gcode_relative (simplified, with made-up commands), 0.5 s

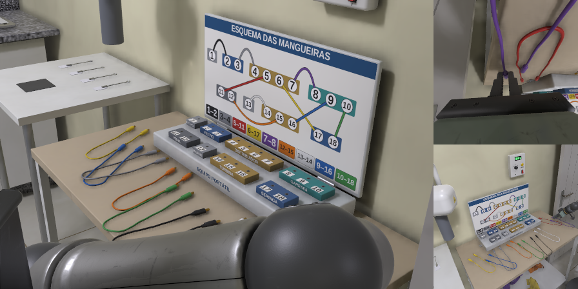R 299 -439 29, 62 -33 -71, 47 88 0, 11. Base. Camera -427 -232 639, 90 5 -43, 6 -100 1

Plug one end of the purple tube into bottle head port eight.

G91 G1 X35.7 Y10.2 Z72.8 A-9.9 B7.4 C8.4 S0.4
